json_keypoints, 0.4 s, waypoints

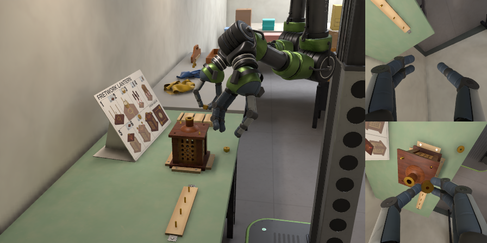R 404 123 1006, 19 20 -96, -91 -33 -25, 16, tips 0 -16 144, 12 17 146, -12 17 146. L 272 558 1105, 25 43 -87, -78 62 9, 46, tips 0 32 146, 12 -31 146, -12 -31 147. Base. Camera 197 1335 1441, 22 -90 -38, -97 -23 -3
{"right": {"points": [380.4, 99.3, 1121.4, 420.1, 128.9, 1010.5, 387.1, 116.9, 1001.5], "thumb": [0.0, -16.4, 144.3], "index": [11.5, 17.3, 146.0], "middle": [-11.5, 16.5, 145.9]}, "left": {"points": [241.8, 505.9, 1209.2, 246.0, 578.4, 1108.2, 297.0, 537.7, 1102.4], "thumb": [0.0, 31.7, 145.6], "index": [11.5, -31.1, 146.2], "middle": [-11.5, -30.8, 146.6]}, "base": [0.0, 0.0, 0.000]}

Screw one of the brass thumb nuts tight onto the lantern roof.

{"right": {"points": [411.6, 197.1, 1112.7, 423.2, 205.2, 993.1, 404.8, 194.2, 992.5], "thumb": [0.0, -5.9, 140.4], "index": [11.5, 8.6, 143.3], "middle": [-11.5, 7.4, 142.8]}, "left": {"points": [242.2, 506.7, 1208.7, 246.3, 579.3, 1107.7, 297.6, 538.4, 1101.8], "thumb": [0.0, 31.6, 145.7], "index": [11.5, -30.5, 146.1], "middle": [-11.5, -30.7, 146.5]}, "base": [-0.2, -0.1, 0.000]}
